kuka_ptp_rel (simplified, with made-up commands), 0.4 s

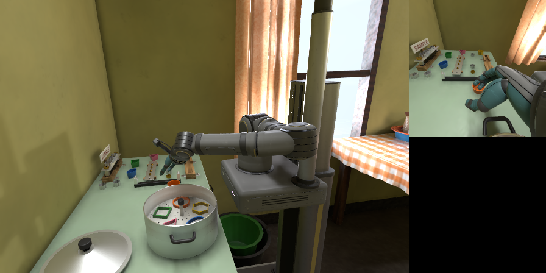R joints -102 84 -89 128 43 55 118, 409 9 144, 59 -23 -77, -41 -91 -4, 35, tips 13 15 104, 18 63 105, 4 63 105. Torso joints 577. Base. Camera 356 777 493, -13 -95 -29, -99 14 -4

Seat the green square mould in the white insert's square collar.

PTP_REL {A1 20.55, A2 -15.37, A3 4.31, A4 1.26, A5 3.93, A6 -22.82, A7 -26.41}
GRIP(35.8)
